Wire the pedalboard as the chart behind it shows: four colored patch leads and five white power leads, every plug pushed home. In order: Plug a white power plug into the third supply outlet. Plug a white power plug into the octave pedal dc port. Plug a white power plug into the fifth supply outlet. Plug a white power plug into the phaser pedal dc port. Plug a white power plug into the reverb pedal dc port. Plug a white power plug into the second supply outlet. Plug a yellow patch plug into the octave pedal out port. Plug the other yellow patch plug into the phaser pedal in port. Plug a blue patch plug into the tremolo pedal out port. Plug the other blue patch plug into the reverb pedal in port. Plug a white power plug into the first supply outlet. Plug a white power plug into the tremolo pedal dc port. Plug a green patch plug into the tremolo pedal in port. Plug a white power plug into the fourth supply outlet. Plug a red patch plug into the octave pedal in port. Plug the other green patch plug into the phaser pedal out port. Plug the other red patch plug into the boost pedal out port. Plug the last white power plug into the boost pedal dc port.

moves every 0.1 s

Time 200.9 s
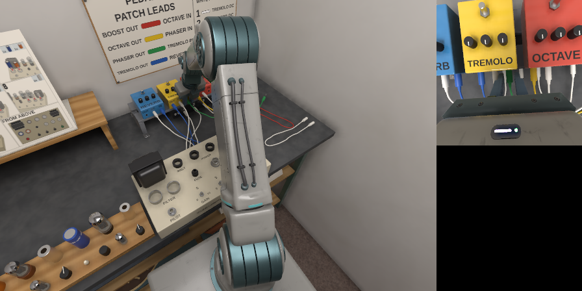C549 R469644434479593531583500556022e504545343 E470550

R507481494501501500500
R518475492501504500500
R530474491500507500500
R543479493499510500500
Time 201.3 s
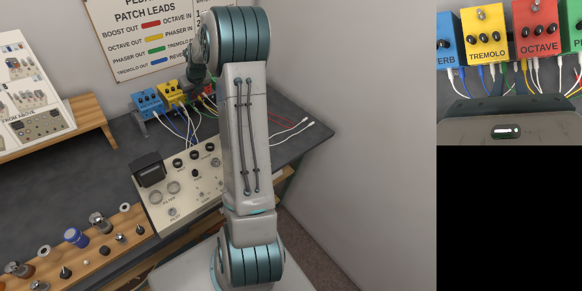C549 R476634430481592533586499551022e508539336 E470550

R554486494499513500500
R559493497499516500500
R560498498499518500500
R561503499499520500500
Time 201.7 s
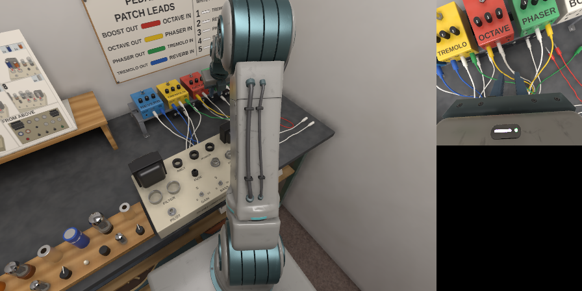C549 R501630428489593536595500530022e514535330 E470550

R562506500500522500500
R561508501499523500500
R560509502499523500500
R560511502499524500500
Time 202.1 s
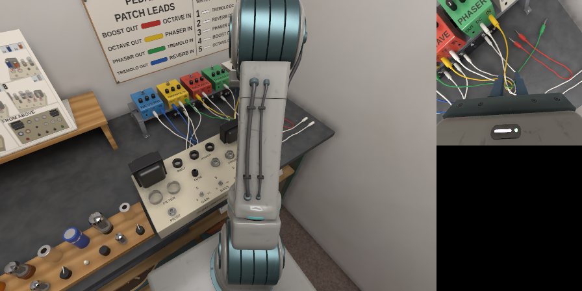C549 R527634429501593536600501496022e517535332 E470550

R560512501499524500500
R560513501500523499500
R560514502500523499500
R559515501499522500500
